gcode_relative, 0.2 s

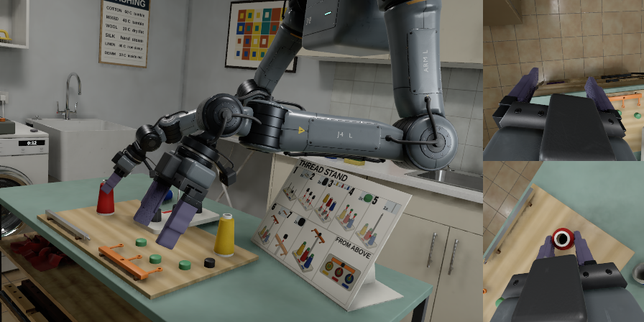R 592 -378 902, 56 -7 -82, -13 -99 0, 41. L 427 333 1037, 44 18 -88, 39 -92 0, 94. Base. Camera 419 979 1280, -18 -97 -19, -98 16 10

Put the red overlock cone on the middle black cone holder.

T1 G91 G1 X0.0 Y0.0 Z0.0 A0.0 B0.0 C0.0 S30.2
